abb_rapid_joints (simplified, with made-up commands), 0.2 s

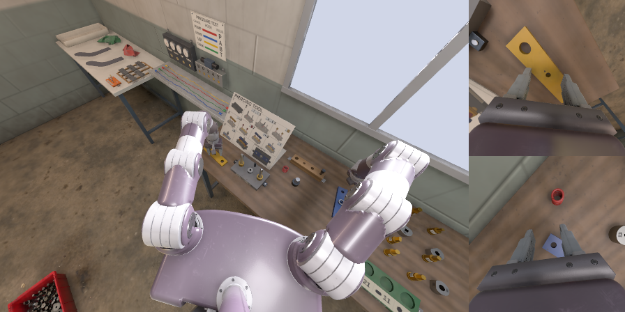R joints 32 65 13 78 -87 15 -64, 487 -524 92, 20 -42 -89, -91 -43 0, 51. L joints 8 85 -8 69 0 34 0, 556 254 37, -1 0 -100, -14 99 0, 61. Torso joints 882. Base. Camera 13 14 895, 53 12 -84, 21 -98 0
T_ROB_R: MoveAbsJ [32.3,64.7,13.1,77.5,-87.0,14.5,-63.6], v10, fine, tool0;
T_ROB_R: g_MoveTo 50.8;
T_ROB_L: MoveAbsJ [7.6,85.2,-7.6,68.9,0.0,33.9,0.3], v10, fine, tool0;
T_ROB_L: g_MoveTo 60.7;
Set_torso [881.9];
Set_base [0.0,0.0,0.0];

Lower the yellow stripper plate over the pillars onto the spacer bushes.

T_ROB_R: MoveAbsJ [36.9,76.2,0.6,73.3,-69.7,15.5,-82.3], v300, fine, tool0;
T_ROB_L: MoveAbsJ [7.5,84.8,-6.9,68.5,0.3,33.9,24.0], v20, fine, tool0;
